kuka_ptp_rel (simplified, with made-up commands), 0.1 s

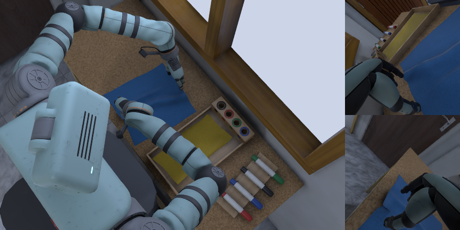R joints 59 7 -83 97 57 -62 36, 257 182 51, 0 0 -100, 7 100 0, 40, tips 13 3 104, 13 74 108, 5 37 62. L joints 56 52 -68 83 124 -60 -53, 470 167 49, 0 0 -100, 7 100 0, 40, tips 13 -3 104, 13 -75 105, 6 -37 63. Torso joints 258. Base. Camera 95 -282 1352, 21 26 -94, 78 -63 0

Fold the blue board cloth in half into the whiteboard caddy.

R: PTP_REL {A1 -0.30, A2 -0.17, A3 0.00, A4 -0.30, A5 -0.48, A6 -0.05, A7 0.40}
R: GRIP(39.7)
L: PTP_REL {A1 -0.20, A2 -0.33, A3 0.11, A4 -0.58, A5 0.30, A6 -0.43, A7 -0.77}
L: GRIP(39.5)
